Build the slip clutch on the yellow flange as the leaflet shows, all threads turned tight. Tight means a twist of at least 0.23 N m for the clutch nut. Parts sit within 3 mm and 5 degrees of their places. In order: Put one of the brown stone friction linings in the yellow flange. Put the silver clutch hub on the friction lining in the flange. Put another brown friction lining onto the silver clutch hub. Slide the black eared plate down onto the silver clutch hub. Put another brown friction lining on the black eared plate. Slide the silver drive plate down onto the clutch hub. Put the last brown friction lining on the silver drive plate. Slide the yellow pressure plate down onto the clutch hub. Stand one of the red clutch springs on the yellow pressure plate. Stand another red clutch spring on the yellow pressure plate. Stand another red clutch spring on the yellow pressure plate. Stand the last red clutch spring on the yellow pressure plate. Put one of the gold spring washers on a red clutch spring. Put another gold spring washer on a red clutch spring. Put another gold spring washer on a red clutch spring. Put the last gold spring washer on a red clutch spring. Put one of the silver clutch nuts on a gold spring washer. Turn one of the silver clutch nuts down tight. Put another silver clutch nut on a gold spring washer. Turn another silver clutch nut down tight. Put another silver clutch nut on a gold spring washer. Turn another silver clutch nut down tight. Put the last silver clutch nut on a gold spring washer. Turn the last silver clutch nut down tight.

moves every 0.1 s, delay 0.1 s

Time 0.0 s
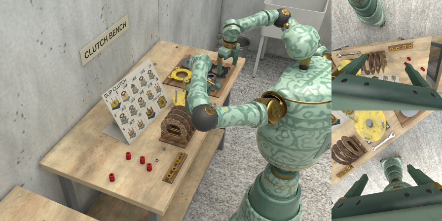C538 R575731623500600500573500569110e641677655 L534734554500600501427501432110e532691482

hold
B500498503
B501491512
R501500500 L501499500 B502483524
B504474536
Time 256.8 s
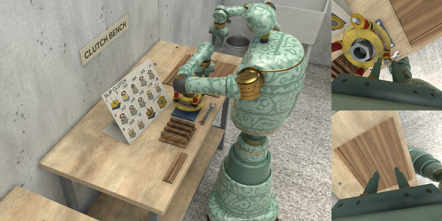C538 R579762739500600500582500442043e651707749 L551775657501600501594499534028e518731592

L499484498500498500500
L498480495500497500500
L494482488500495500500
L489489479500492500500
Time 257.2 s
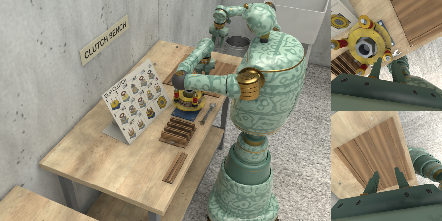C538 R579762739500600500582500442043e651707749 L550768655501600501592499538028e516725591

L483495469500489500500
L479497460500486499500e488497457
L476497455500484499500e490497451
L475497453499483500500e493495447
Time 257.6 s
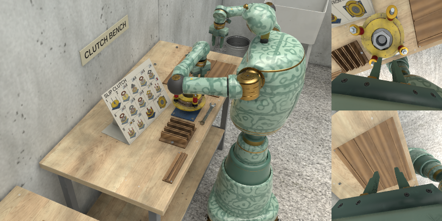C538 R579762739500600500582500442043e651708749 L541766639501600502583498556028e511723573

L475496452499482500500
L475497452499482500500
L475497453499483500500
L475497453499483500500
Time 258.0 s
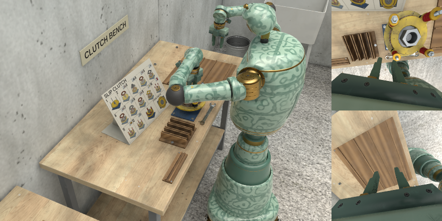C538 R579762739500600500582500442043e651707749 L530765620500600502566498575028e511720549

L475497452499483500500
L474497452499482500500
L475496453499482500500
L475496453499483500500
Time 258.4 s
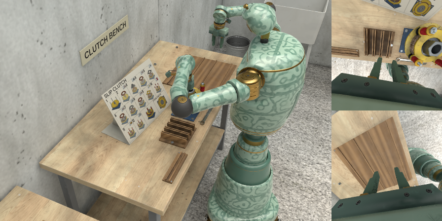C538 R579762739500600500582500442043e651707749 L519764600500600501545498589028e518718527

L474497452500483500500
L474497452500483500500
L475497452499483500500
L476497454499483500500
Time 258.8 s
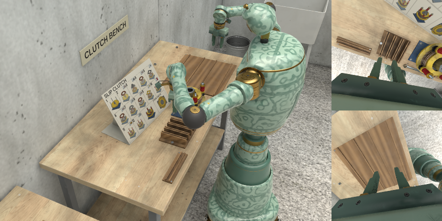C538 R579762739500600500582500442043e651707749 L508762580500600502521498598028e529716510

L478497458499484500500
L481497464499486500500
L486498473499490501500
L490498482499494501500
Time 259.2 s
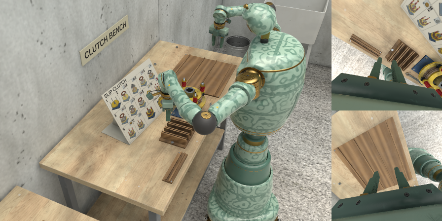C538 R579762739500600500582500442043e651707749 L500761565500600501501499600028e537715502

L495499491500497500500
hold
L500500499
hold
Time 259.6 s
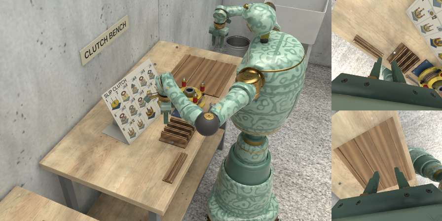C538 R579762739500600500582500442043e651707749 L498761562500600502499498600028e538715501

hold
B499499502
B497497507
B495493515
B492489523
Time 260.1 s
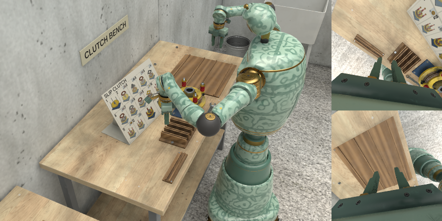C538 R577762738500600500583500444043e649707750 L501761560500600502496498600028e542715500

B489484531
B487481538
B484477546
B482474553
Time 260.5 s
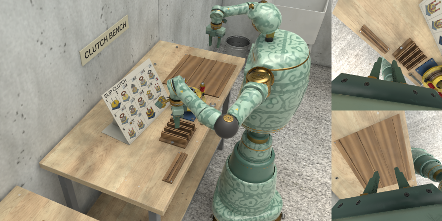C538 R572762738500600500588500453043e642707758 L515761552500600502486498599028e563715497

B481471559
B479468565
B477465569
B476463573
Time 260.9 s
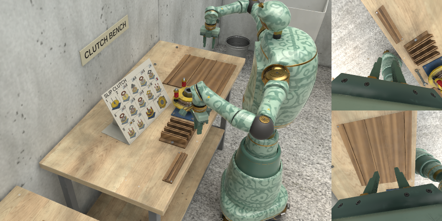C538 R563762735500600500596500470043e628707768 L542761542500600502467498595028e599715497

B474461578
B473459582
B473458583
B473458584
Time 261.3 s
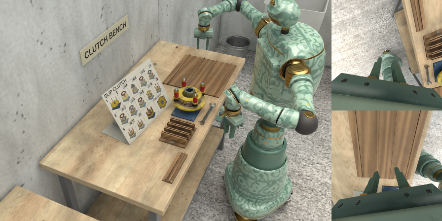C538 R552762729500600500600500494043e608707776 L578761537499600502446498584028e644715506

B473457585
B473456586
B473457585
B473459583
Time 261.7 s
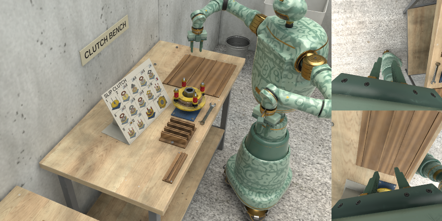C538 R543762721500600500598500519043e585707780 L615761541499600501427498568028e687715528

B474460580
B475461578
B476464572
B477466567
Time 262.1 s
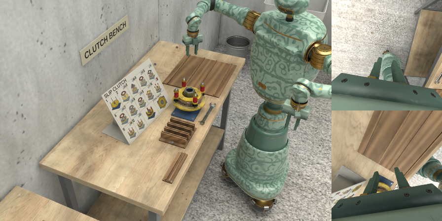C538 R536762711500600500591500541043e564707778 L648761552499600501413498549028e721715556

B479469563
B481472557
B483475551
B485478544
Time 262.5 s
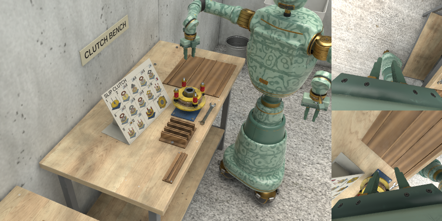C538 R533762703500600500583500556043e548707774 L670761566499600501406498534028e741715582

B487482537
B490486529
B493490521
B496493513
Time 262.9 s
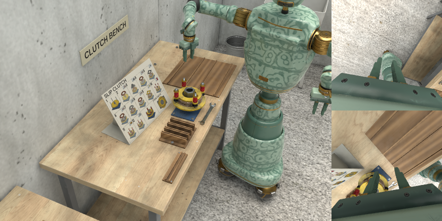C538 R532762698500600500577500563043e541707770 L681761574498600500403498525028e750715597

B498497506
hold
hold
hold
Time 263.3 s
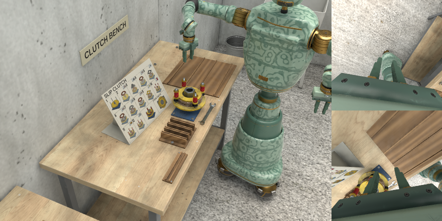C538 R532762697500600500577500564043e540707770 L682761575499600501403498524028e751715598

hold
hold
R496502504500500500487
R490504508500501500500
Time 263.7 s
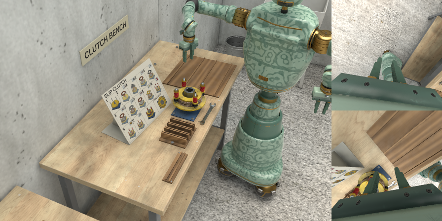C538 R531762698500600500577500564031e540708770 L682761575499600501403498524028e751715598

R479509515500503500500
R470513521500503500500
R464517527500504500500
R462519531500504500500
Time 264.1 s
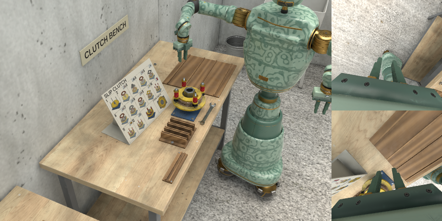C538 R519768706501600500579500561030e542711775 L682761575499600501403498524028e751715598

R465521537500505501500
R472522542500505501500
R481523546500506501500
R486523548500506500500
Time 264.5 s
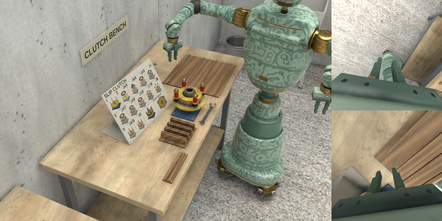C538 R507777723500600499584500555030e547715784 L682761575499600501403498524028e751715598

R485524548500506500500
R482524546501505501500e514510514
R477523544501505501500
R473522542500506500500
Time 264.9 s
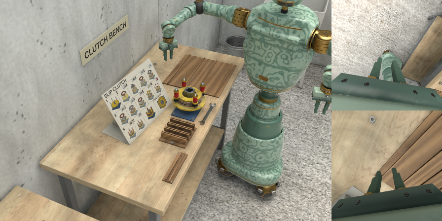C538 R499787743500600500588500548030e553719790 L682761575499600501403498524028e751714598

R472523542500506500500
R471522542500505501500
R471522541500505501500
R471522540501505500500
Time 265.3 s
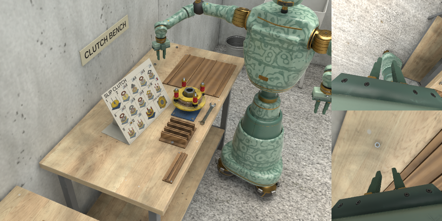C538 R488797761500600499592500540030e551718787 L682761575499600501403498524028e751714598

R474522534501505501500
R480522525e483502474
R488520514500502501500e489507479
R495516505
